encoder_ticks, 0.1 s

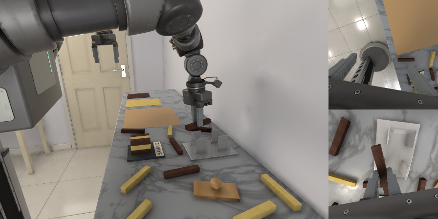R joints 102 3 -115 72 -70 15 -30, 607 -77 102, 6 -1 -100, 17 -99 2, 16. L joints 157 54 -121 140 -79 43 -140, 323 343 323, 0 0 -100, 76 -64 0, 110. Torso joints 754. Base. Camera 295 -629 352, 30 90 -30, 95 -33 -3
3212,2084,740,2873,1255,2221,1712,16,3837,2658,671,3645,1151,2542,457,110,754,0,0,2048

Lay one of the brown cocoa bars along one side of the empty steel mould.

3201,2090,744,2834,1248,2218,1789,11,3837,2657,672,3645,1152,2542,457,110,754,0,0,2048
